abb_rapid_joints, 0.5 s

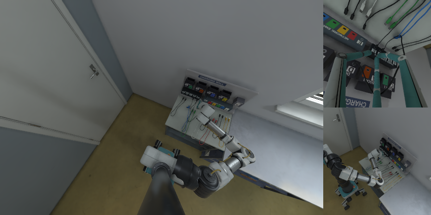R joints 55 46 -75 118 30 -71 -23, 650 -124 957, 61 13 -78, -14 99 6, 13, tips 0 -26 199, 6 4 199, -6 2 200. Torso joints 428. Base. Camera 39 18 1931, 38 18 -91, 41 -91 0
MoveAbsJ [54.9,46.3,-75.0,118.5,29.9,-70.8,-22.6], vmax, fine, tool0;
g_MoveTo 13.4;
Set_thumb [0.0,-26.1,199.1];
Set_index [5.9,3.8,199.3];
Set_middle [-5.7,2.3,199.7];
Set_torso [428.4];
Set_base [0.0,0.0,0.0];

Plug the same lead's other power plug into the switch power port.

MoveAbsJ [54.5,53.9,-76.5,111.6,37.1,-58.9,-37.1], vmax, fine, tool0;
Set_thumb [0.0,-25.7,198.9];
Set_index [5.1,3.3,199.2];
Set_middle [-5.6,3.2,199.8];
Set_base [0.0,-0.2,0.0];
